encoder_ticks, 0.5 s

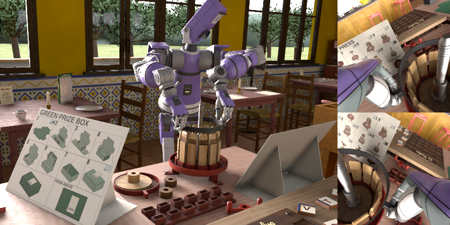R joints 104 28 -72 44 86 -72 -8, 659 -213 240, -29 4 -96, 88 40 -25, 6, tips 15 33 125, 18 54 123, 4 55 124, -10 41 62. L joints 124 19 -111 93 67 -70 107, 565 10 240, -6 -18 -98, -92 -38 13, 6, tips 15 -35 125, 21 -55 123, 4 -56 123, -10 -40 62. Torso joints 455. Base. Camera 2012 -582 616, -95 23 -22, 23 97 3
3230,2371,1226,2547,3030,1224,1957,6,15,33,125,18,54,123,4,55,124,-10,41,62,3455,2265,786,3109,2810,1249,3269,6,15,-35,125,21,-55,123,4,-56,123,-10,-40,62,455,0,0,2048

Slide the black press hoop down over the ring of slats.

3182,2356,1232,2518,3016,1271,1936,0,18,55,118,20,40,116,5,45,118,-10,41,62,3399,2260,767,3097,2750,1275,3297,0,18,-55,118,20,-44,118,5,-45,117,-10,-40,62,455,0,0,2048
